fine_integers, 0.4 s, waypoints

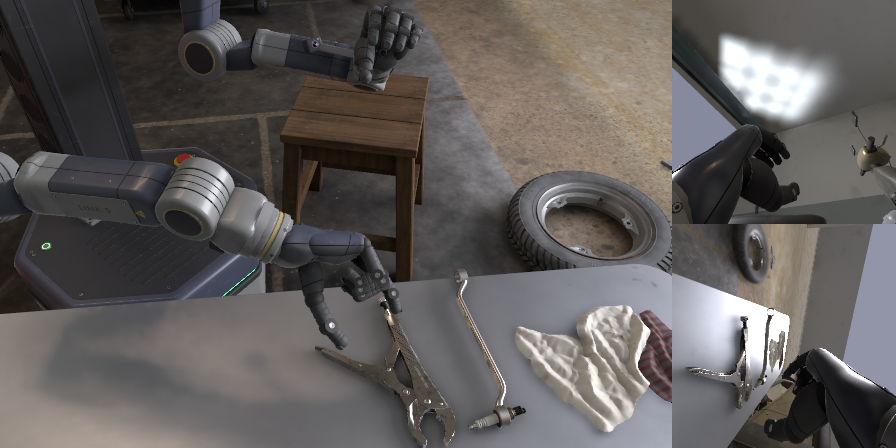R 676 -90 564, 78 -20 -59, 24 97 0, 43, tips 15 7 124, 15 86 125, 6 43 74, -10 40 66, -21 39 60. L 510 129 746, 54 -84 7, -17 -19 -97, 35, tips 15 -22 125, 21 -72 125, 3 -72 125, -12 -72 122, -28 -75 110. Camera 896 -406 1103, -46 54 -71, 77 64 -1
67629,-9005,56357,2695,21931,-1417,4295,1510,689,12422,1498,8640,12529,615,4329,7419,-957,4045,6593,-2149,3915,5960,51007,12902,74550,-8030,18279,-21098,3492,1539,-2182,12469,2138,-7159,12491,347,-7189,12484,-1236,-7219,12192,-2760,-7471,10958

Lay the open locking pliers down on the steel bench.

63675,-10795,61004,2671,21956,-1442,4335,1524,658,12420,1501,8662,12529,615,4355,7356,-957,4044,6602,-2129,3927,5988,51018,12911,74549,-8038,18280,-21091,3540,1544,-2184,12473,2146,-7138,12476,350,-7186,12475,-1234,-7234,12194,-2769,-7440,10966
